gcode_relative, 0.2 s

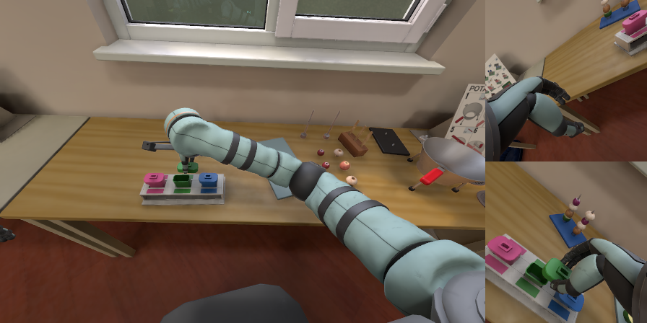R 516 65 140, -13 24 -96, 97 -16 -17, 30, tips 13 17 104, 18 59 105, 3 60 105. L 354 450 133, 3 -14 -99, -99 -11 -1, 45, tips 13 -10 104, 18 -68 105, 4 -68 105. Base. Head -12 40. Camera 165 -15 551, 62 -16 -76, -20 -98 4

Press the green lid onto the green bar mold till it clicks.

T1 G91 G1 X0.0 Y0.0 Z0.0 A0.0 B0.0 C0.0 S14.8
